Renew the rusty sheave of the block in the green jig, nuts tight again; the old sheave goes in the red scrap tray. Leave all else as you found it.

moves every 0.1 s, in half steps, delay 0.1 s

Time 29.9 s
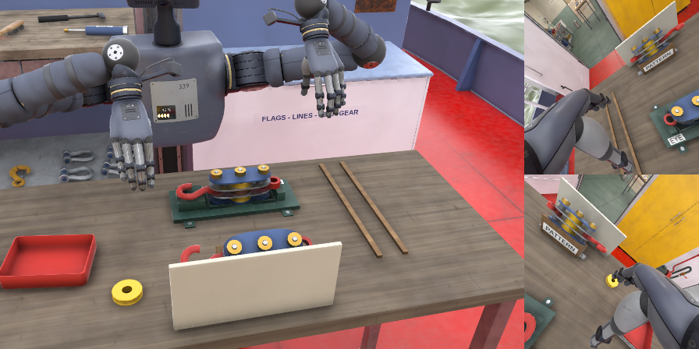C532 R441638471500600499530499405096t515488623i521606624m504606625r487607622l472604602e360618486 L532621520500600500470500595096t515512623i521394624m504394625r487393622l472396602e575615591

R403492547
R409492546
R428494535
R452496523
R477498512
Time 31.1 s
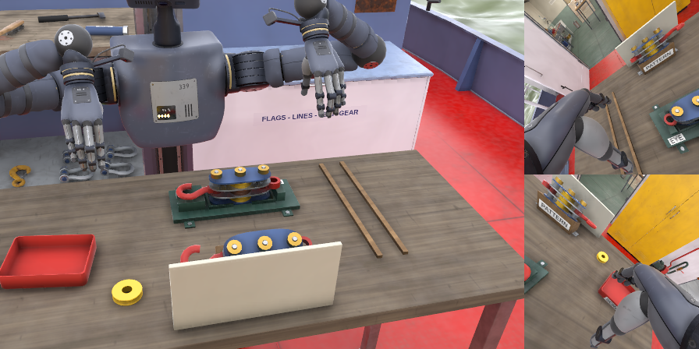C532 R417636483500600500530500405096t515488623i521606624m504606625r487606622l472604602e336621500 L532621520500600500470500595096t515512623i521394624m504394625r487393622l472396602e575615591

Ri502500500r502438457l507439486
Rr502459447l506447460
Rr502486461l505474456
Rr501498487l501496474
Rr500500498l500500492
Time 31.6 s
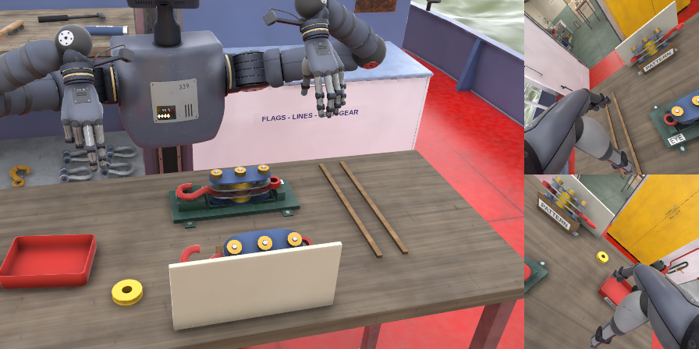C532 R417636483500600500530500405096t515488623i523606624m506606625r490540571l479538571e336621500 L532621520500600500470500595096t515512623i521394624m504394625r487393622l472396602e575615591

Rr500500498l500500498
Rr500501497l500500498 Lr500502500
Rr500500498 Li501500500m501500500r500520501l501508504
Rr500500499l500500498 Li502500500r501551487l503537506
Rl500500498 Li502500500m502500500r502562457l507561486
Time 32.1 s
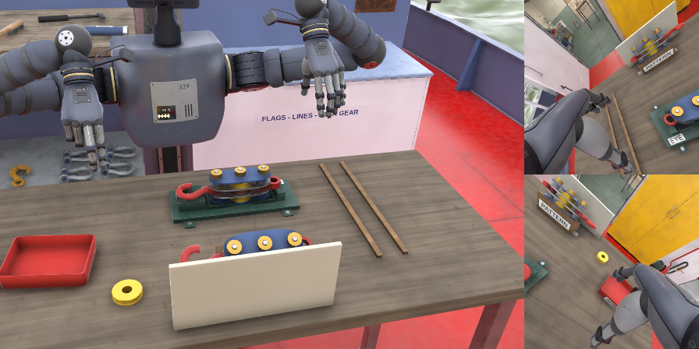C532 R417636483500600500530500405096t515488623i523606624m506606625r490540567l479539562e336621500 L532621520500600500470500595096t515512623i522395624m504394625r488406623l472401605e575615591

Lr502542447l506553460
Lr502515463l505526456
Lr501501487l501504474
Lr500500498l500500491
Lr500500498
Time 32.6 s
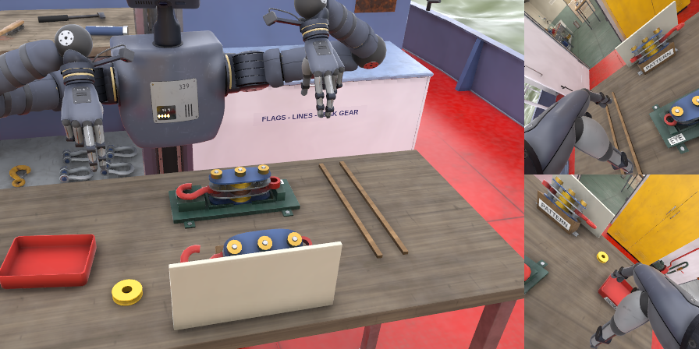C532 R417636483500600500530500405096t515488623i523606624m506606625r490540567l478539560e336621500 L532621520500600500470500595096t515512623i523394624m506394625r490460570l479461564e575615591

Lr500500498l500500498 B500500503
Lr500500498l500500498 B500500509
Lr500500498 B500500517
Ll500500498 B500500524
L502500502r500499499 B500500530
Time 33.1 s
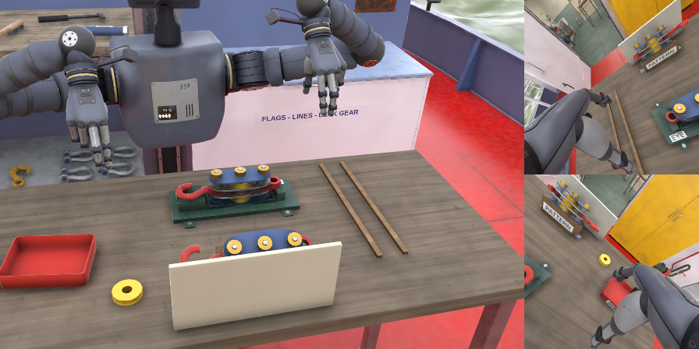C532 R421636482500600500533500406096t515488623i523606624m506606625r490540567l478539560e338621497 L535621523500600500467500594096t515512623i523394624m506394625r490461567l479462561e576615594

R502500500 L502500502 B500500536
B500500543
B500500549
L502500502500498500500 B500500554
B500500558
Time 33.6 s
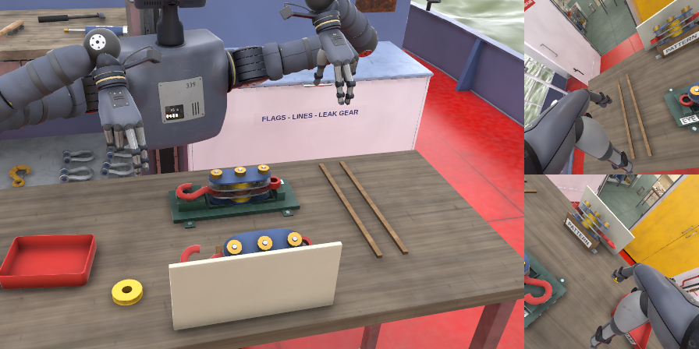C532 R438636481500600500547500412096t515488623i523606624m506606625r490540567l478539560e353621484 L545621539500600500452500588096t515512623i523394624m506394625r490460566l479461560e574615614

R502500501500498500500 B500500563
B500500568
B500500572
B500500576
B500500579
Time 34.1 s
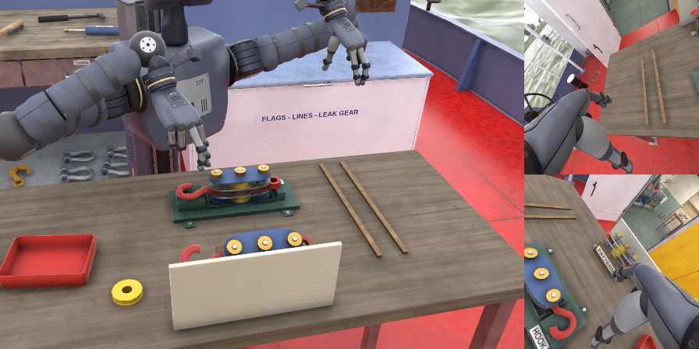C532 R467636485500600500568500427096t515488623i523606624m506606625r490540567l478539560e382621468 L556621568500600500432500573096t515512623i523394624m506394625r490460566l479461560e566615647

B500500582
B500500583
B500500585
B500500586
B500500587
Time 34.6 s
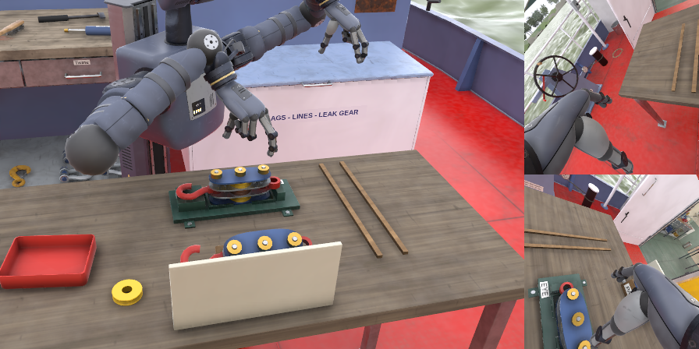C532 R499636500500600500587500451096t515488623i523606624m506606625r490540567l478539560e423621457 L558621606500600500413500549096t515512623i523394624m506394625r490460566l479461560e545615683

B500500586
B500500585
B500500584
B500500583
B500500581
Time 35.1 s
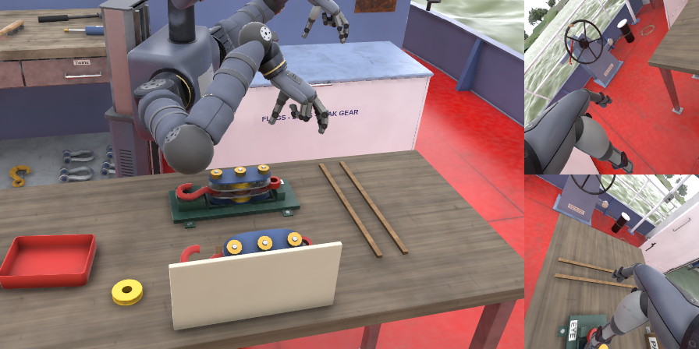C532 R526636524500600500598500481096t515488623i523606624m506606625r490540567l478539560e468621460 L549621643500600500402500519096t515512623i523394624m506394625r490460566l479461560e512615713

B500500578
B500500574
B500500570
B500500566
B500500562
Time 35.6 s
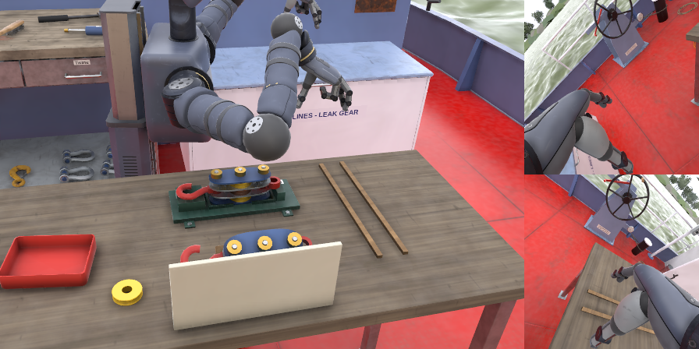C532 R542636552500600500600500509096t515488623i523606624m506606625r490540567l478539560e505621475 L532621673500600500400500491096t515512623i523394624m506394625r490460566l479461560e476615729

B500500556
B500500551
R498500498 B500500545
B500500539
L502500498 B500500533
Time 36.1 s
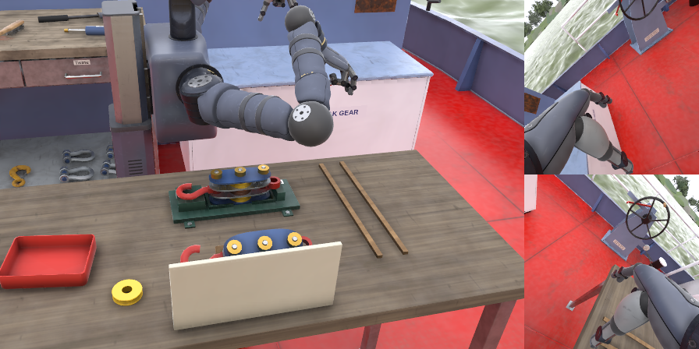C532 R549636573500600500596500528096t515488623i523606624m506606625r490540567l478539560e528621491 L515621690500600500404500472096t515512623i523394624m506394625r490460566l479461560e448615735

B500500527
R500500498 B500500520
B500500513
R500500498500502500500 L500500498
R500500498 B506500501
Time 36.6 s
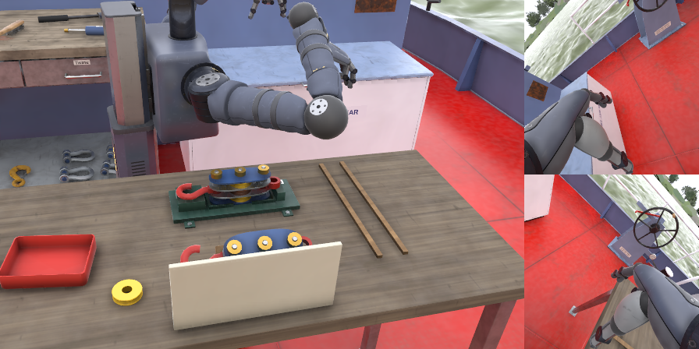C532 R550636582500600500594500535096t515488623i523606624m506606625r490540567l478539560e537621500 L508621696500600500407500464096t515512623i523394624m506394625r490460566l479461560e435615735

B520500500
B535500500
B543500500
B540500500
L500498500500502500500 B528500500
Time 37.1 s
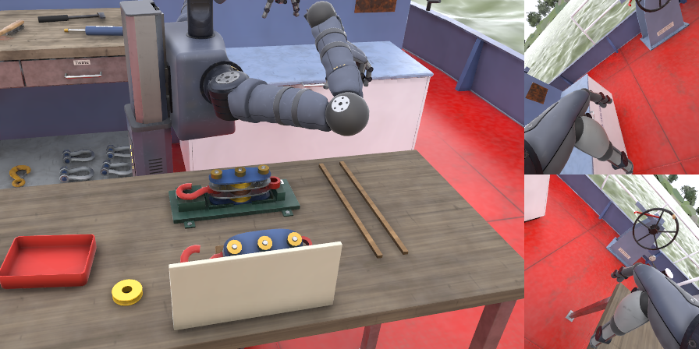C532 R565637587500600500594500535096t515488623i523606624m506606625r490540566l478539560e549621504 L522622701500600500407500464096t515512623i523394624m506394625r490460566l479461560e447615739

hold
B501500496
B498500489
B500500481
B500500474
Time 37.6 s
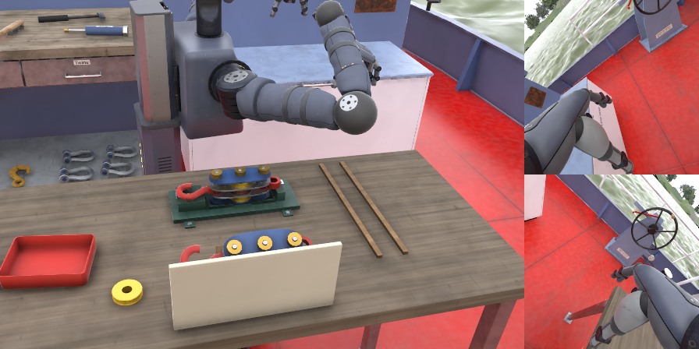C532 R567636586500600500594500533096t515488623i523606624m506606625r490540566l478539560e555621506 L527621701500600500406500467096t515512623i523394624m506394625r490460566l479461560e455615742

L504502498 B500500468
R498498496 B500500461
B500500455
B500500450
B500500445
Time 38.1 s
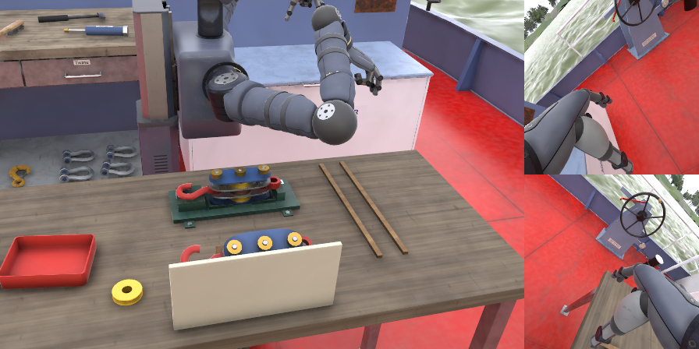C532 R565636571500600500598500520096t515488623i523606624m506606625r490540566l478539560e541621493 L541621690500600500402500480096t515512623i523394624m506394625r490460566l479461560e473615741

B500500439
L500500498 B500500434
R498500498 B500500430
B500500426
B500500422
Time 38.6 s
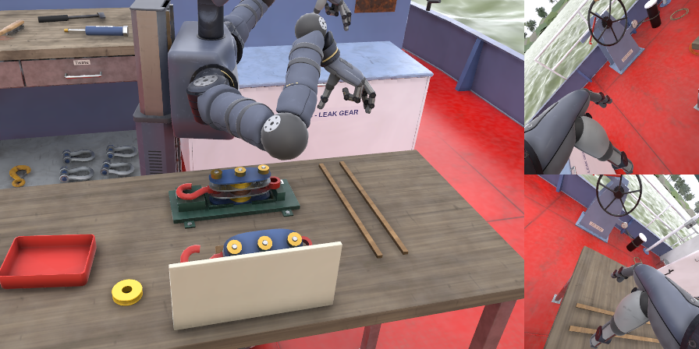C532 R554636545500600500600500496096t515488623i523606624m506606625r490540566l478539560e514621477 L559621666500600500400500504096t515512623i523394624m506394625r490460566l479461560e504614733

L500498500 B500500420
B500500418
B500500416
B500500414
B500500413
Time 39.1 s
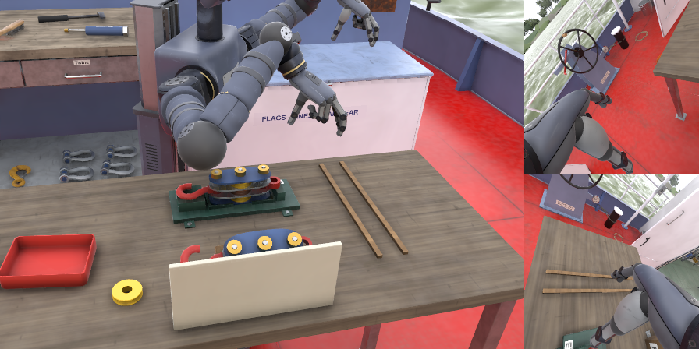C532 R532636518500600500594500466096t515488623i523606624m506606625r490540566l478539560e474621465 L574621632500600500406500534096t515512623i523394624m506394625r490460566l479461560e541614712

B500500414
B500500415
B500500416
B500500417
B500500419
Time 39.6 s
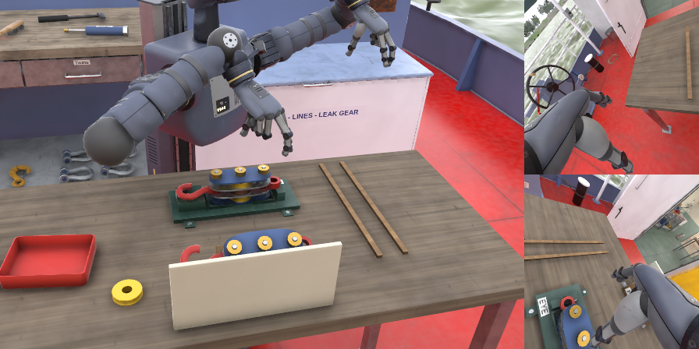C532 R502636498500600500579500438096t515488623i523606624m506606625r490540566l478539560e429621466 L577621593500600500421500562096t515512623i523394624m506394625r490460566l479461560e571614680

B500500422
B500500426
B500500430
B500500434
B500500439
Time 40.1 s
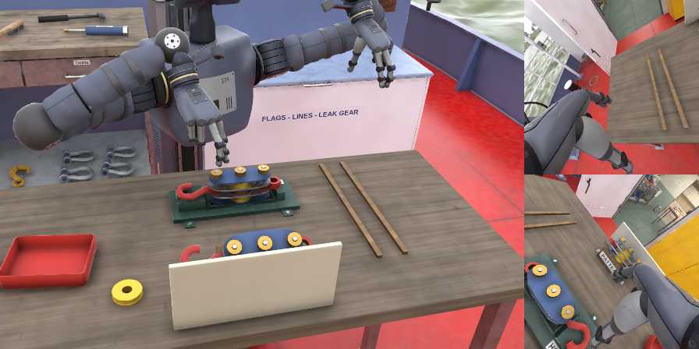C532 R471636489500600500558500419096t515488623i523606624m506606625r490540566l478539560e392621479 L569621560500600500442500581096t515512623i523394624m506394625r490460566l479461560e588614644

B500500444
B500500449
B500500455
L501500502 B500500462
R502500500 B500500469
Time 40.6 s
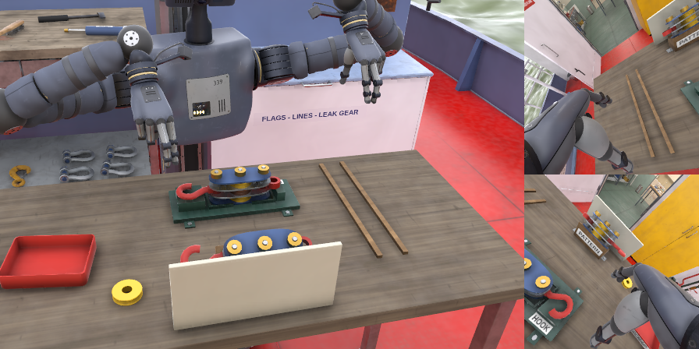C532 R449636488500600500542500409096t515488623i523606624m506606625r490540566l478539560e368621494 L559621539500600500458500591096t515512623i523394624m506394625r490460566l479461560e593614616

B500500475
B500500482
B500500488
R502500500 L502500502
hold
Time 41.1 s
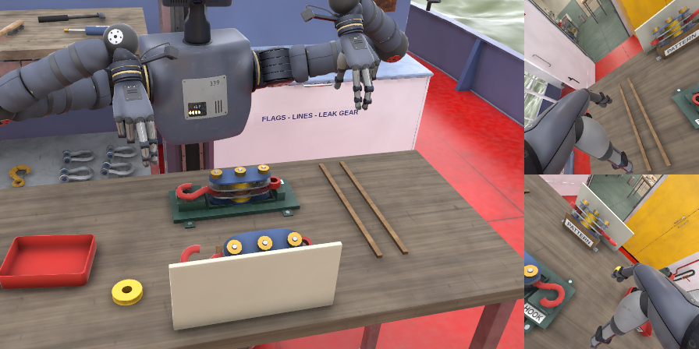C532 R441636489500600500535500406096t515488623i523606624m506606625r490540566l478539560e359621502 L554621532500600500465500594096t515512623i523394624m506394625r490460566l479461560e594615605

hold
hold
L498500500
Le499494506
hold
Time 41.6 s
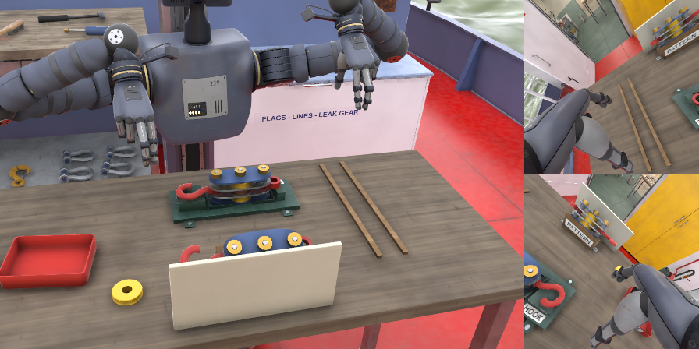C532 R441636489500600500535500406096t515488623i523606624m506606625r490540566l478539560e359621502 L554621532500600500465500594096t515512623i523394624m506394625r490460566l479461560e594615605

hold
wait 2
E496501
E485504
E478506
E480505
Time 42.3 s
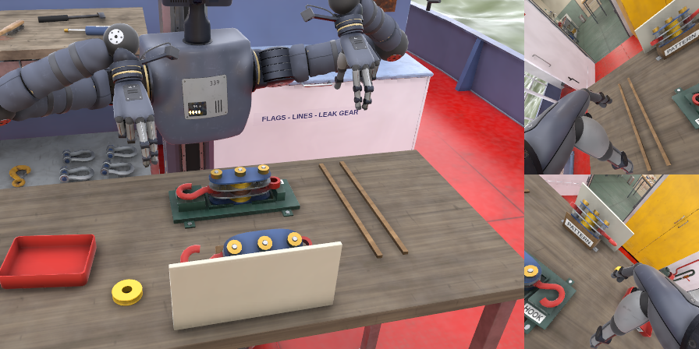C532 R441636489500600500535500406096t515488623i523606624m506606625r490540566l478539560e359621502 L554621532500600500465500594096t515512623i523394624m506394625r490460566l479461560e594614606

hold
hold
hold
hold
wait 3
R500492500e500492500 L500492500e500492500
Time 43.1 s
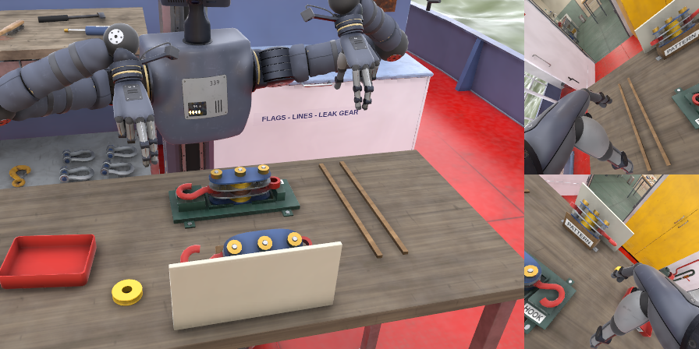C532 R441636489500600500535500406096t515488623i523606624m506606625r490540566l478539560e359621502 L554621532500600500465500594096t515512623i523394624m506394625r490460566l479461560e594614605

R500478500e500478500 L500478500e500478500
R500462500e500464500 L500462500e500464500
R500450502e502456498 L500450502e498456498
R500450502e504456498 L500450502e498456496
R500458500e502460500 L500458500e500460498
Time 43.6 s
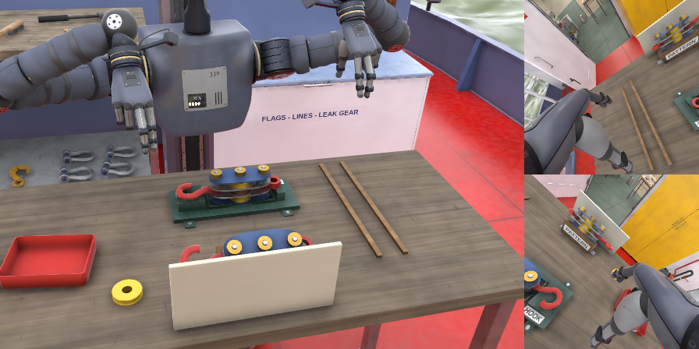C532 R441627489500600500535500406096t515488623i523606624m506606625r490540566l478539560e359614502 L554612532500600500465500594096t515512623i523394624m506394625r490460566l479461560e594607605

R500462498e500462500 L500462500e500462500
R500464498e498462500 L500464500e500462500
R500460500e500460500 L500458500e500458500
R500462502e498460500 L500460500e500460502
R500472502e496466502 L500472500e502466504
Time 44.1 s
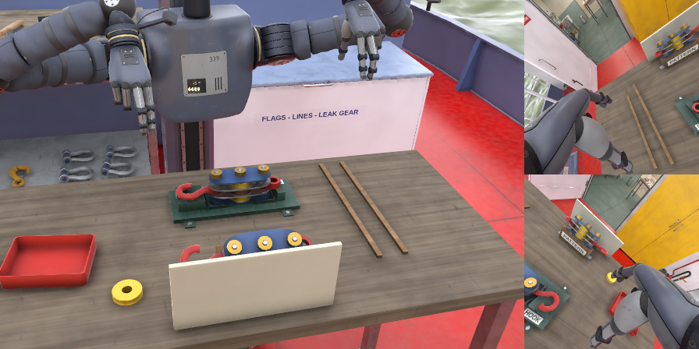C532 R441617489500600500535500406096t515488623i523606624m506606625r490540566l478539560e360603501 L554601532500600500465500594096t515512623i523394624m506394625r490460566l479461560e594596605

R500488500e496482502 Le502482504
hold
L500500500
hold
hold
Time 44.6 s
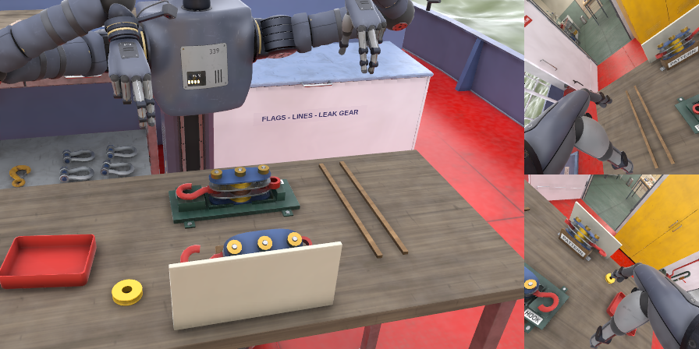C532 R441614489500600500535500406096t515488623i523606624m506606625r490540566l478539560e359599502 L554599532500600500465500594096t515512623i523394624m506394625r490460566l479461560e594592606

R520508507500508500500t500505501i500492501m500495500
R543522515500518500500t500512501i500485501m500488500e546476473
R569534520500526500500t500512501i501486501m500488500e570450468
R587542525500534500500t500513500i501489500m500488500e596428468
R594546530500538500500t500512500i500489500m500488500e620418473
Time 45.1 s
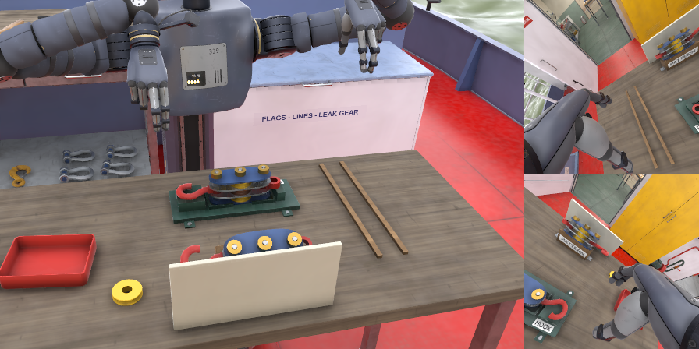C532 R452620492500600500521500402078t515500624i524591626m506595625r490540566l478539560e368594497 L554599532500600500465500594096t515512623i523394624m506394625r490460566l479461560e594592605

R596548530500540500500t500513500i500489500m500488500e631416484
R595548528500540498500t500513500i500489500m501488500e638416502
R595548528498538498500t500511500i500495500m501488500e643420518
R593546527498538500500t500508500i500494500m500495500e645440526
R587544527500536500500t500502500m500495500e636456534
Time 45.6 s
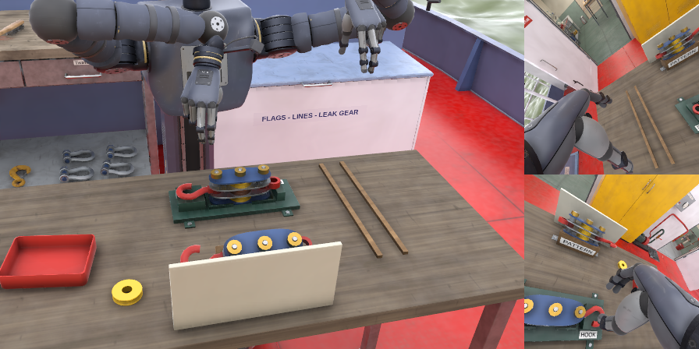C532 R477633500500600500485500401043t515518624i524576626m507576625r490540566l478539560e403572495 L554599532500600500465500594096t515512623i523394624m506394625r490460566l479461560e594592605

R569534522500528498500t500498500i500499500m500499500e605478528
R547522515500520498500t501510498i499494499m500493498r500500498l500501498e569498516
R522512507t500502500i500499500m500499500r500500499l500500499
Rt500510498i500494499m500495499r500500499
Rt499497501i500502500m500502501r500500501
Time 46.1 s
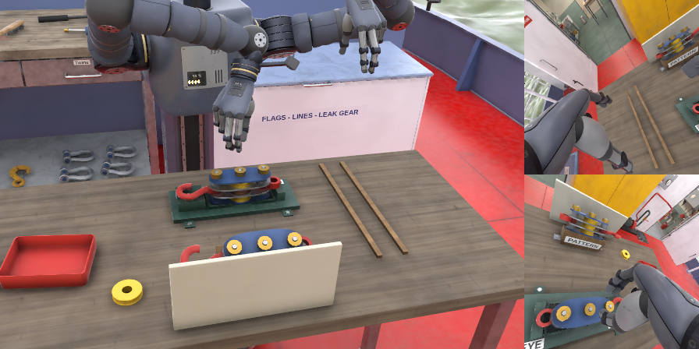C532 R491640504500600500466500406032t516524624i523571625m506571625r490540565l478539559e428567501 L555599532500600500465500594096t515512623i523394624m506394625r490460566l479461560e594592605

R500500502500500500500i500502500
hold
hold
R504502500500534500500
R508504500500570500500 L498500500
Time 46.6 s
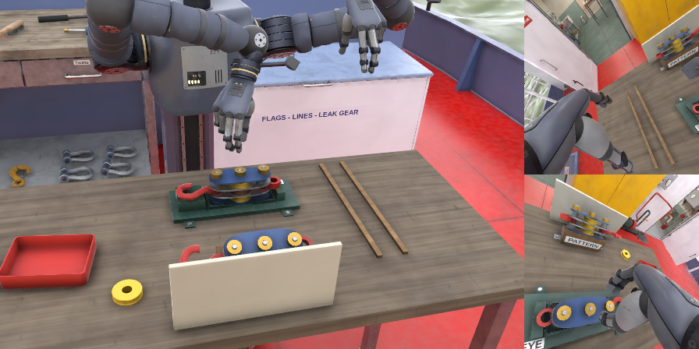C532 R491640504500600500464500407035t515522625i524572625m506572625r490540566l478539559e428567501 L554599532500600500465500594096t515512623i523394624m506394625r490460566l479461560e594592605

R514508503500590500500e565504524
R516508505500596500500e558530505
R514508505500598500500e545572477
R510510505500598500500e534574474
R510512501500598500500
